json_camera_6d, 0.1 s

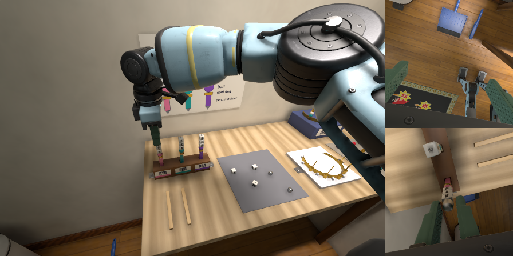R -107 31 460, 1 81 58, 20 57 -80, 21. L -471 102 231, 0 81 59, 95 -18 25, 110. Base. Head -18 36. Camera 464, 0 -81 -59
{"right": {"position": [-0.107, 0.031, 0.460], "rotation": [0.980, -0.119, 0.156, 0.196, 0.569, -0.798], "gripper": 0.021}, "left": {"position": [-0.471, 0.102, 0.231], "rotation": [-0.310, -0.561, 0.768, 0.951, -0.183, 0.251], "gripper": 0.110}, "base": [0.000, 0.000, 0.000], "head": [-0.315, 0.630]}

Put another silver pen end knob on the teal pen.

{"right": {"position": [-0.102, 0.024, 0.453], "rotation": [0.969, -0.150, 0.197, 0.247, 0.562, -0.789], "gripper": 0.028}, "left": {"position": [-0.471, 0.102, 0.231], "rotation": [-0.310, -0.561, 0.768, 0.951, -0.183, 0.251], "gripper": 0.110}, "base": [0.000, 0.000, 0.000], "head": [-0.314, 0.630]}
